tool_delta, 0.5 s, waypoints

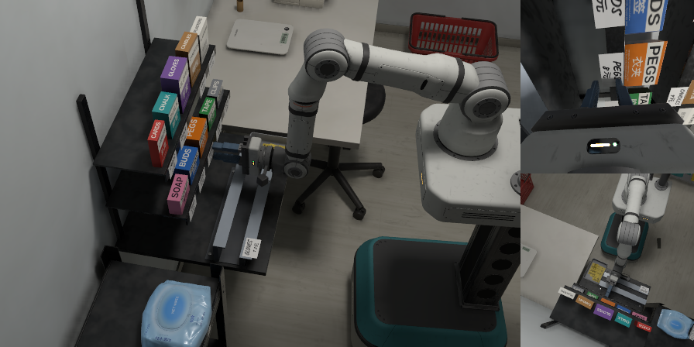R -120 1308 1197, -98 1 19, -1 -100 0, 30. Camera 1446, 0 76 65, 100 0 0

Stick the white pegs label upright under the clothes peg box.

R526495505499500500502
